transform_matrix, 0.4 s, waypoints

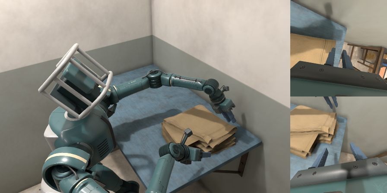R 527 -2 127, 63 54 -56, 76 -56 33, 71. L 701 220 129, 53 -14 -84, 51 -74 45, 22. Base. Camera 395 -745 917, -10 83 -56, 100 8 -5
right matrix: 0.136 0.763 0.632 0.527 0.631 -0.558 0.538 -0.002 0.763 0.325 -0.558 0.127; gripper: 0.071
left matrix: 0.677 0.509 0.531 0.701 0.663 -0.736 -0.139 0.220 0.320 0.446 -0.836 0.129; gripper: 0.022
base: 0.000 0.000 0.000

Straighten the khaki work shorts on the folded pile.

right matrix: 0.071 0.859 0.507 0.529 0.501 -0.470 0.727 -0.020 0.863 0.202 -0.463 0.117; gripper: 0.084
left matrix: 0.697 0.530 0.483 0.705 0.628 -0.776 -0.055 0.227 0.346 0.341 -0.874 0.126
